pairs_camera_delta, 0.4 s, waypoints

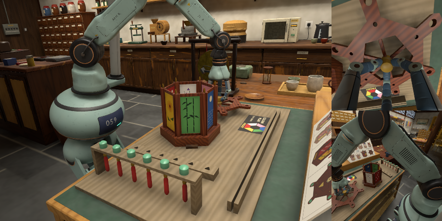R 241 -58 1059, 6 93 36, 97 -13 19, 22, tips 0 -19 146, 17 9 146, -16 9 146. Base. Camera 1212, -6 -93 -36

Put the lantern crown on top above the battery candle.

position x=-6 y=-88 z=-34 rotation rx=+0.0 ry=-0.1 rz=+0.1 grip=-16 thumb thumb_x=+0 thumb_y=+17 thumb_z=-9 index index_x=-21 index_y=-13 index_z=-14 middle middle_x=+21 middle_y=-12 middle_z=-14 | base forward=+0 left=+0 turn_left=+0.0
